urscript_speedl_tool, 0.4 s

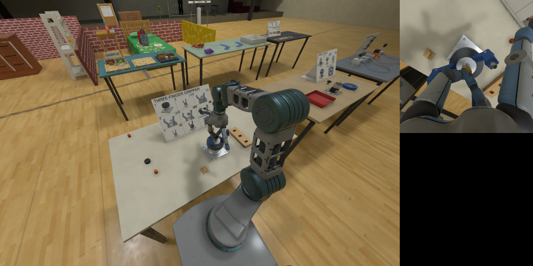R 94 561 524, 0 100 0, 91 0 41, 0, tips 0 -7 158, 121 0 141, 0 9 158, -120 0 141. Base. Head -24 47. Camera 720, 0 73 69, 100 0 0

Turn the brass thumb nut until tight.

speedl(in_tool([0.000, 0.000, -0.001, 0.01, 0.00, -2.24]), a=5)
rq_move(255)
set_thumb([0.000, 0.000, 0.000])
set_index([0.000, 0.000, 0.000])
set_middle([0.000, 0.000, 0.000])
set_ring([0.000, 0.000, 0.000])
set_base([0.000, 0.000, 0.000])
set_head([0.00, 0.00])
